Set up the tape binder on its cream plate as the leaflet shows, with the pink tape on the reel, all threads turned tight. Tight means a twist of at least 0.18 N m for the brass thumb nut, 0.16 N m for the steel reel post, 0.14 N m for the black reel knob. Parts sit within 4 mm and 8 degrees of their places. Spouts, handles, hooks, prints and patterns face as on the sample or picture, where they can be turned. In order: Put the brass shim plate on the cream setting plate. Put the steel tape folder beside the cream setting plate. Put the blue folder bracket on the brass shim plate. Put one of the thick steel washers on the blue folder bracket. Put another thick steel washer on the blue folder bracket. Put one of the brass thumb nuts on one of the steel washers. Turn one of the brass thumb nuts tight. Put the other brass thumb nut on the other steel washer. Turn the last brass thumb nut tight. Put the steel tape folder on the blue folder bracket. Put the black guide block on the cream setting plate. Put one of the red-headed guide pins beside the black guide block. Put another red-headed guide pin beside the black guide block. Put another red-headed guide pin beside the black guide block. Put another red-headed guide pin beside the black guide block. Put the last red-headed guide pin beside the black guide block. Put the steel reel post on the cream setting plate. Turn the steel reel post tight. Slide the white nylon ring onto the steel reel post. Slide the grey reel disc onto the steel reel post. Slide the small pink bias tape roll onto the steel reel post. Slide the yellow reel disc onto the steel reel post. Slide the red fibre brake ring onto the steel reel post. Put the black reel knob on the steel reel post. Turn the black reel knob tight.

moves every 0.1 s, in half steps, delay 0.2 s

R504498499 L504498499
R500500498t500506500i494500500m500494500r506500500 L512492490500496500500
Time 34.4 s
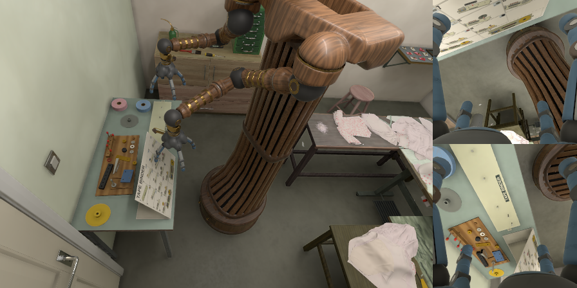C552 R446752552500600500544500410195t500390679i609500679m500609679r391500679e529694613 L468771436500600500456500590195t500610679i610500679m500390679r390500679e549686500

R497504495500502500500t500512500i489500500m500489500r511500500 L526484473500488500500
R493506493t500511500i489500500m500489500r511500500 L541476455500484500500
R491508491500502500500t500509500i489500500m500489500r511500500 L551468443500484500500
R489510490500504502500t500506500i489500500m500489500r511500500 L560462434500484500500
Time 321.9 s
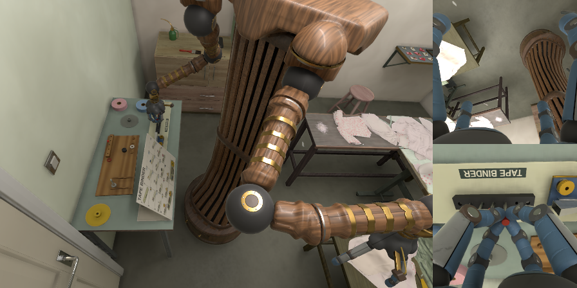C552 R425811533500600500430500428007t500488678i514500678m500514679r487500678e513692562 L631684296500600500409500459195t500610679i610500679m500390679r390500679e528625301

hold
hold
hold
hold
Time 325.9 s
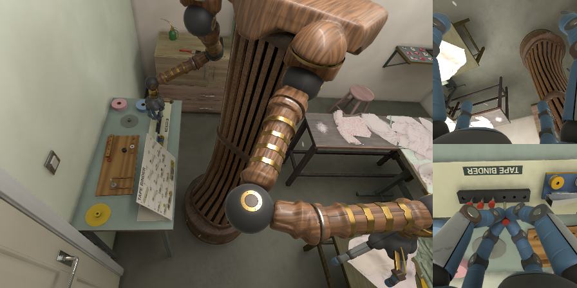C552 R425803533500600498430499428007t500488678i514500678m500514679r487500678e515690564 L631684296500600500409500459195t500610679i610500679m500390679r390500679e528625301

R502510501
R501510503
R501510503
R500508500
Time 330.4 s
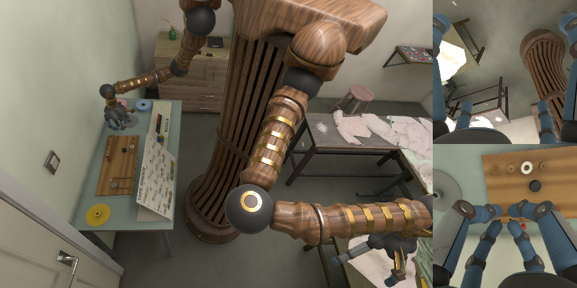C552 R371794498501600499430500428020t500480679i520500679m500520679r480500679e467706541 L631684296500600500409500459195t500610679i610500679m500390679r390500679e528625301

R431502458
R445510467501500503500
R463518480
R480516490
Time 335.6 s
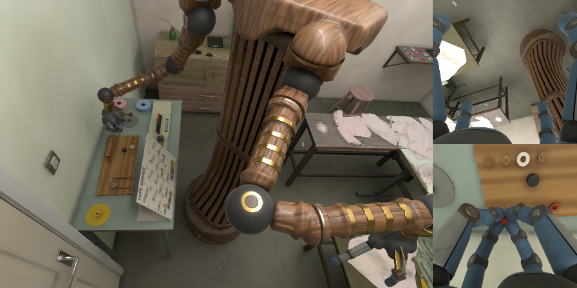C552 R371797497499600500430499428007t500486678i513500678m500513678r487500678e460703543 L631684297500600500409500459195t500610679i610500679m500390679r390500679e529624301

R593494552e580484546
R597494556e582478546
R598496559e584472547
R597496556e582466546
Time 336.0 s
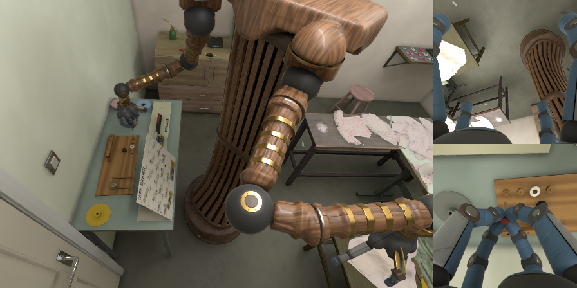C552 R391796508499600500430499428007t500486678i513500678m500513678r487500678e480701553 L631684296500600500409500459195t500610679i610500679m500390679r390500679e529625301

R597496556
R595500555
R584508547
R564514538
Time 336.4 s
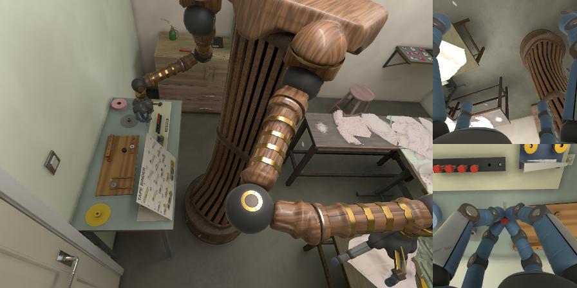C552 R412795520499600500430499428007t500486678i513500678m500513678r487500678e499693563 L631684296500600500409500459195t500610679i610500679m500390679r390500679e528625301

R543518525
R523520516
R510514507
hold
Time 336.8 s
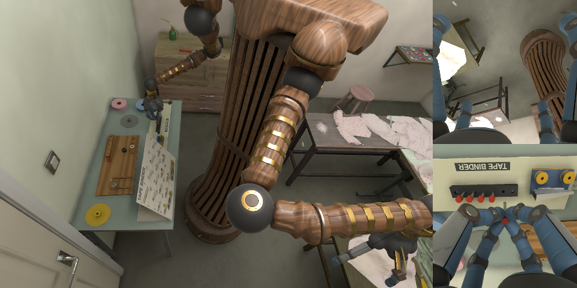C552 R425798526499600500430499428007t500486678i513500678m500513678r487500678e512688567 L631684296500600500409500459195t500610679i610500679m500390679r390500679e528625301

R503500504
hold
hold
hold
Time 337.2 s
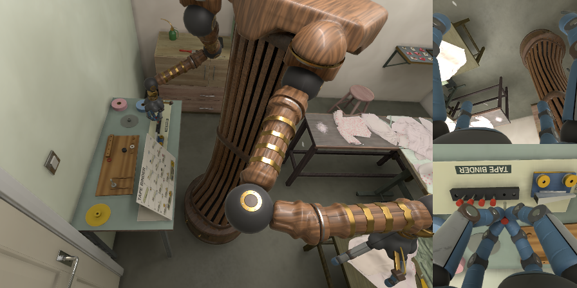C552 R425799527500600500430500428007t500486678i513500678m500513678r487500678e512688567 L631684296500600500409500459195t500610679i610500679m500390679r390500679e528625301

R501502503501500503500
R503506504
R503508504501500503500i483499490r516501490
R502510501
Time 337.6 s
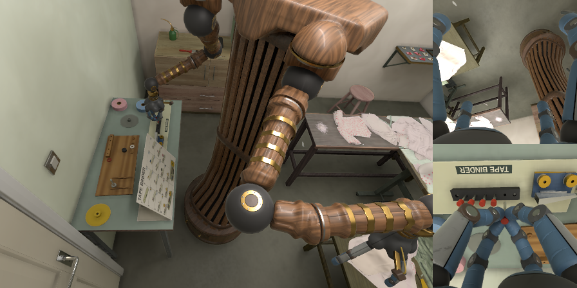C552 R425800527499600500430499428007t500486678i513500678m500513678r487500678e513688567 L631684296500600500409500459195t500610679i610500679m500390679r390500679e528625301

R502510501
R502510501
R502510501
R499510502
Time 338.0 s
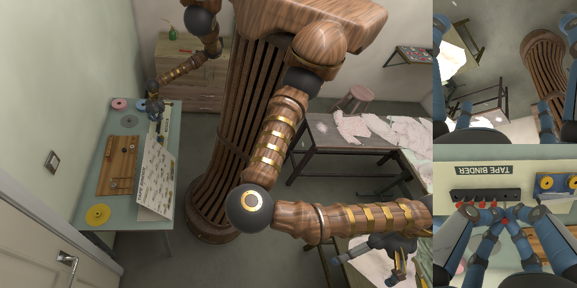C552 R426802527498600501430499428007t500486678i514500678m500513678r487500678e513688566 L631684296500600500409500459195t500610679i610500679m500390679r390500679e528625301

R499510502
R502510501
R502510501
R501510503
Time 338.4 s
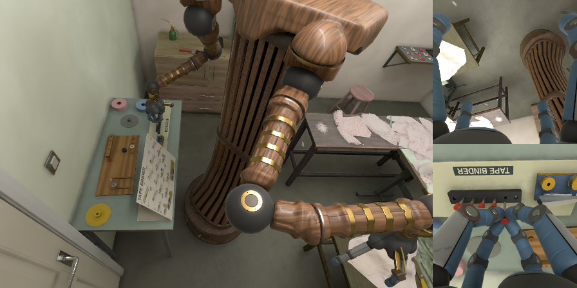C552 R425804527498600501430499428007t500486678i514500678m500513678r487500678e513689565 L631684296500600500409500459195t500610679i610500679m500390679r390500679e528625301

R501510503
R502510501
R502510501
R501510503
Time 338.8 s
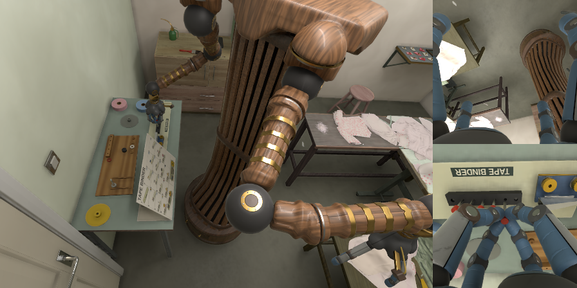C552 R425806527498600500430499428007t500486678i514500678m500513678r487500678e512690565 L631684296500600500409500459195t500610679i610500679m500390679r390500679e528625301

R501510503
R499510502
R499510502
R502510501
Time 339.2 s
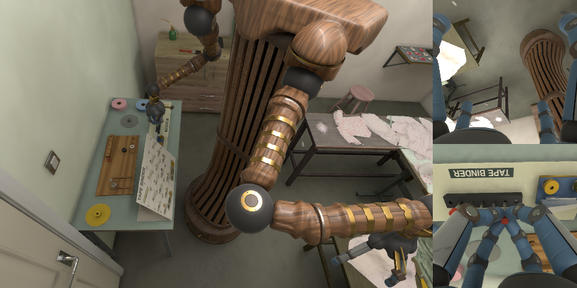C552 R426809527498600501430499428007t500486678i514500678m500513678r487500678e512691564 L631684296500600500409500459195t500610679i610500679m500390679r390500679e528625301

R502510501
R501510503
R501510503
R502510501
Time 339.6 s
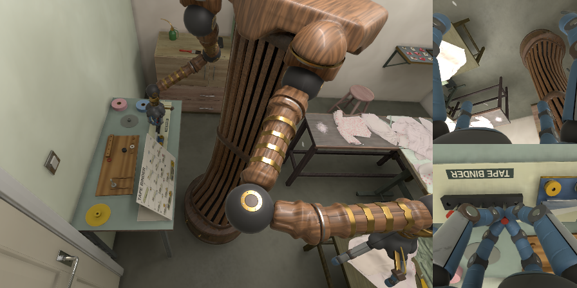C552 R425811527498600500430499428007t500486678i514500678m500513678r487500678e511692563 L631684296500600500409500459195t500610679i610500679m500390679r390500679e528625301

R502510501
R501510503
R501508503
hold
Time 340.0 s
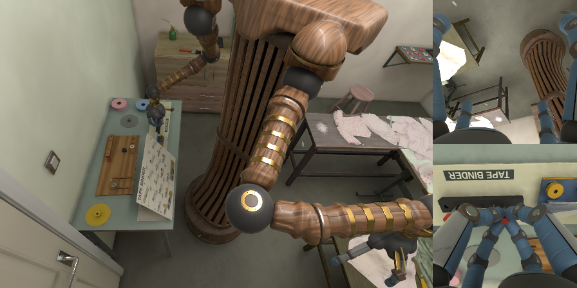C552 R426814527498600500430499428007t500486678i514500678m500513678r487500678e511693562 L631684296500600500409500459195t500610679i610500679m500390679r390500679e528625301

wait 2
Rt500506497i491500496m500492496r508500496
R501498503t500501500i499500500m500499500r501500500
Rt500499500i501500500m500501500r499500500
R502496501t500498499i501500499m500502499r499500499
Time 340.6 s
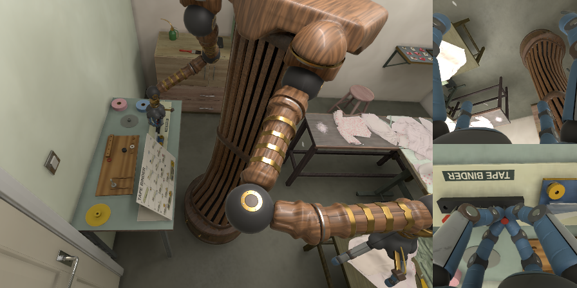C552 R426815527498600501430499428008t500486678i514500679m500513679r486500678e511693562 L631684296500600500409500459195t500610679i610500679m500390679r390500679e528625301

Rt500498499i502500499m500502499r498500499
R501494503t500498499i502500499m500502499r498500499e497494507
R499474502t500498500i502500500m500502500r497500500
R500458500i502500500m500503500
